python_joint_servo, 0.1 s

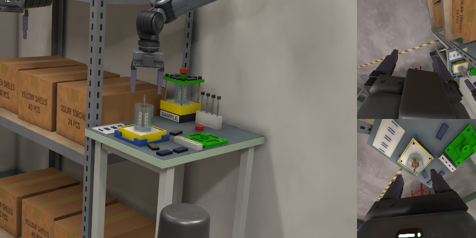R joints 20 39 -82 105 -53 -57 -40, 186 -145 947, 0 0 -100, -16 -99 0, 71. L joints -3 -9 18 107 -34 -103 15, 392 279 1073, 0 0 -100, 0 -100 0, 94. Torso joints 737. Base. Camera -1610 219 1339, 94 -25 -25, -24 -97 8
right.servo_j([0.353, 0.689, -1.425, 1.839, -0.921, -1.000, -0.705])
right.gripper.move(0.071)
left.servo_j([-0.056, -0.153, 0.318, 1.860, -0.599, -1.797, 0.258])
left.gripper.move(0.094)
torso.move(0.737)
base.move(0.000, 0.000, 0.000)

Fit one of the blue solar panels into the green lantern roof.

right.servo_j([0.231, 0.706, -1.299, 1.885, -0.930, -1.062, -0.364])
right.gripper.move(0.039)
